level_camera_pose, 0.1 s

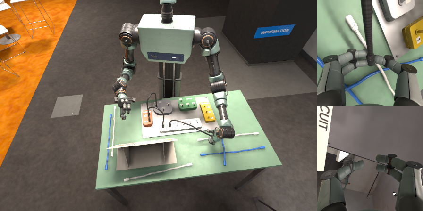R -212 767 540, 28 1 -96, 38 -92 10, 23, tips 0 -20 129, 12 19 131, -12 20 131. L 341 1132 595, -11 92 38, 42 -31 85, 10, tips 0 15 129, 12 -13 130, -12 -12 130. Base. Camera 1188, -3 78 62, 100 4 0
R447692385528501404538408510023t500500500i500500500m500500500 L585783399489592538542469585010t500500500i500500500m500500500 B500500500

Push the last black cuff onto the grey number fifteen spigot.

L582782400479592531536478591000t500486491i500512493m500512494
